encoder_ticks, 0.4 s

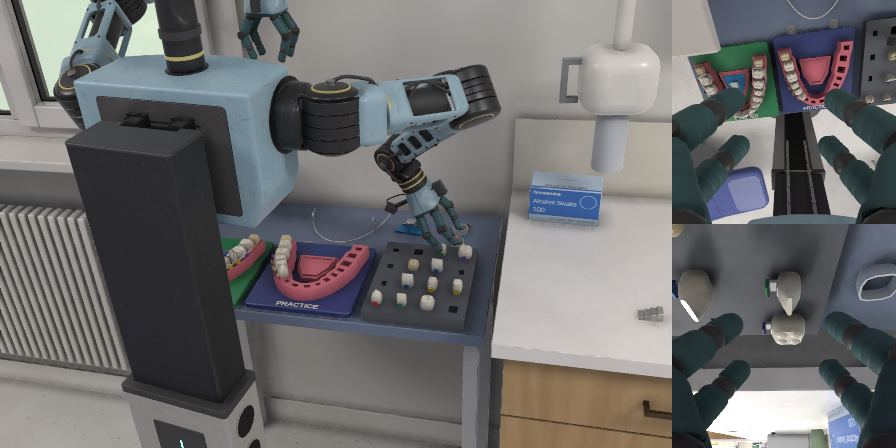R joints 85 39 -125 95 -117 77 -120, 457 -308 82, 7 -49 -87, 99 14 0, 51, tips 18 -34 131, 19 34 131, -19 33 131, -19 -33 131. L joints 116 25 -86 91 -66 104 -20, 432 61 480, 0 0 -100, 0 -100 0, 50, tips 19 33 131, 19 -33 131, -19 -33 131, -19 33 131. Torso joints 853. Base. Camera -851 -679 913, 78 38 -50, 40 -91 -8
3012,2491,623,3124,712,2925,688,51,18,-34,131,19,34,131,-19,33,131,-19,-33,131,3364,2334,1074,3085,1299,3234,1820,50,19,33,131,19,-33,131,-19,-33,131,-19,33,131,853,0,0,2048

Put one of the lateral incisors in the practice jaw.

2975,2464,617,3080,697,2901,699,36,18,-25,131,19,25,131,-19,25,131,-19,-25,131,3364,2334,1074,3084,1299,3234,1820,50,19,33,131,19,-33,131,-19,-33,131,-19,33,131,853,0,0,2048
